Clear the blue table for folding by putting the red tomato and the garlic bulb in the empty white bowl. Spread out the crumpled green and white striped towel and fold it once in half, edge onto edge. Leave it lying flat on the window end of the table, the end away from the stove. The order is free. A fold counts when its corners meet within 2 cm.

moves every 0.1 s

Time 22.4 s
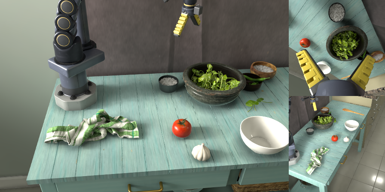C536 R538601487500600500563500577088e497523485

hold
R499503495
R499508488500499500500
R498515478500498500500
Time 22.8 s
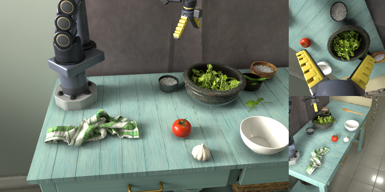C536 R538603483500600500562500578088e497524483

R497521467500498500500
R496525460500498500500
R495528457500497500500
R495528457500497500500
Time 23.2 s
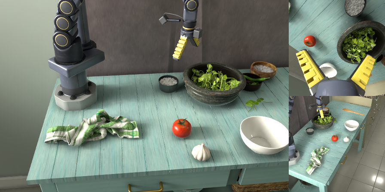C536 R536613468500600501560500580088e500529471

R496527456499497500500
R496527456499497500500
R495529456500498500500
R495528457500498499500
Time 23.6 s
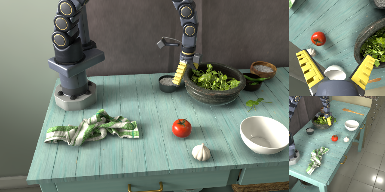C536 R534627446500600500556500583088e503537455

R495527457500497500500
R496527458500497500500
R497524462499498499497
R497518471
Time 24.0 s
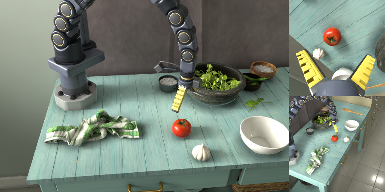C536 R532638428500600500553500585086e504547440

R498512482500499500500
R499505491
hold
hold
hold
